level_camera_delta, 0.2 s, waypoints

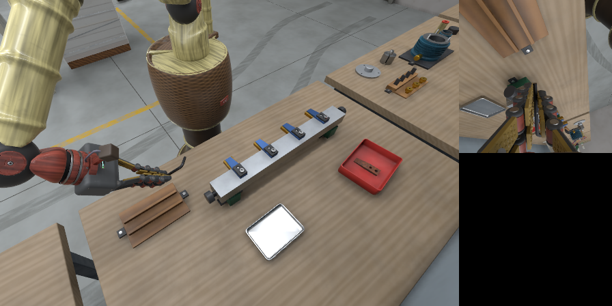R -189 464 280, 56 76 34, -26 -23 94, 5. Base. Camera 1501, -2 80 60, 100 3 0

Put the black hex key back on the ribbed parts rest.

R420520490533554534495 B501501500
